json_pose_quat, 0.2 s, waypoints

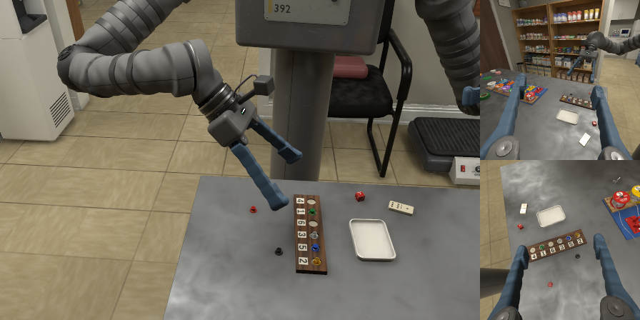R 444 12 139, 7 69 -72, 100 -6 4, 124. L 367 337 273, 53 -85 -7, -84 -50 -20, 124. Camera 1020 59 600, -79 -18 -59, -22 98 -1
{"right": {"position": [0.444, 0.012, 0.139], "rotation": [0.240, -0.670, -0.642, -0.285], "gripper": 0.124}, "left": {"position": [0.367, 0.337, 0.273], "rotation": [0.271, 0.600, -0.418, 0.626], "gripper": 0.124}}

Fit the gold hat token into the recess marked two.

{"right": {"position": [0.436, 0.003, 0.145], "rotation": [0.262, -0.661, -0.633, -0.307]}}
